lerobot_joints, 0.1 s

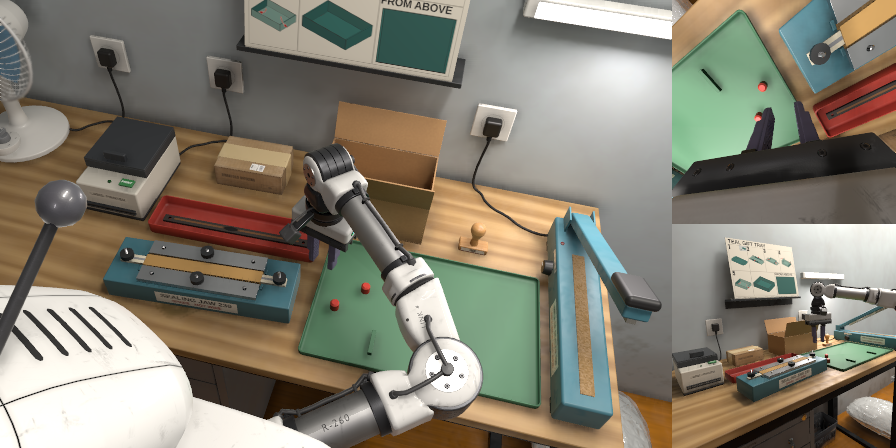R joints 61 99 -77 105 103 -100 61, 709 -63 115, -1 0 -100, 27 96 0, 29. Torso joints 505. Base. Camera 58 -219 945, 66 14 -74, 26 -97 5
{"j1.pos": 61.4, "j2.pos": 99.2, "j3.pos": -77.3, "j4.pos": 105.3, "j5.pos": 102.8, "j6.pos": -99.7, "j7.pos": 61.4, "grip.pos": 26, "t1.pos": 505.1, "forward.pos": 0.0, "left.pos": 0.0, "turn_left.pos": 0.0}

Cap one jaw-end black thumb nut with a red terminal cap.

{"j1.pos": 64.0, "j2.pos": 97.4, "j3.pos": -79.5, "j4.pos": 100.9, "j5.pos": 99.6, "j6.pos": -98.8, "j7.pos": 53.8, "grip.pos": 26, "t1.pos": 504.1, "forward.pos": -0.2, "left.pos": -0.1, "turn_left.pos": 0.0}
